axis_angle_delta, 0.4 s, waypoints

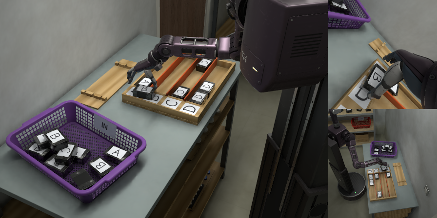R 291 -500 105, 0 -1 -100, 84 -55 0, 81, tips 13 -15 100, 17 92 103, 3 95 102, -10 95 99, -23 93 82. Base. Camera 516 708 924, -20 -77 -61, -97 25 1

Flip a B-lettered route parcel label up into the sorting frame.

position: -0.5 -0.3 -1.7; rotation: 0.77 -0.63 -0.08 8.4; thumb: 0.0 0.0 0.0; index: 0.0 0.3 -0.2; middle: 0.0 0.1 0.0; ring: 0.0 0.0 0.0; little: 0.0 0.0 0.0
base: 0.0 0.0 0.0
